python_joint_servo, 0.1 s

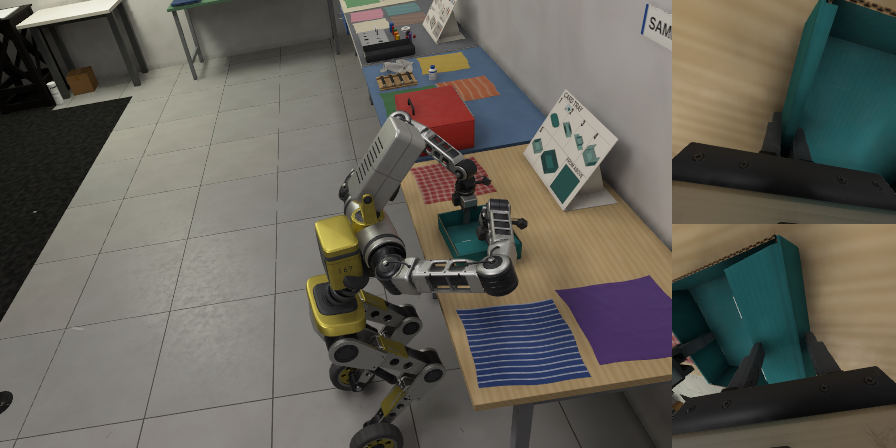R joints 114 44 -104 113 -66 67 71, 397 -86 864, 3 34 -94, -9 -93 -35, 56. L joints 126 30 -126 107 -63 68 56, 417 126 819, 1 0 -100, -10 -100 0, 9. Torso joints 228. Base. Camera -216 -1299 2006, 9 80 -59, 96 -23 -15
right.servo_j([1.993, 0.766, -1.808, 1.978, -1.154, 1.176, 1.233])
right.gripper.move(0.056)
left.servo_j([2.196, 0.518, -2.199, 1.862, -1.106, 1.180, 0.983])
left.gripper.move(0.009)
torso.move(0.228)
base.move(0.000, 0.000, 0.000)

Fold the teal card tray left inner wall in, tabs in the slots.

right.servo_j([2.008, 0.681, -1.841, 1.948, -1.183, 1.236, 1.280])
right.gripper.move(0.050)
left.servo_j([2.190, 0.517, -2.201, 1.862, -1.106, 1.176, 0.982])
left.gripper.move(0.000)
